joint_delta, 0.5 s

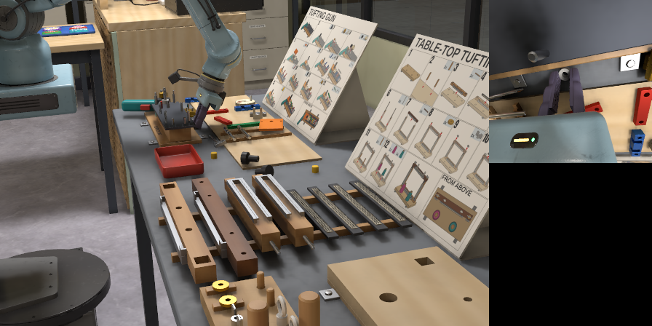R joints 25 59 -5 92 -25 59 -37, 475 -264 767, -41 0 -91, 0 100 0, 16. Torso joints 521. Base. Camera 188 -1858 1218, 23 91 -33, 96 -26 -4

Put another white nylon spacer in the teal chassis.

R499467499511494525487493
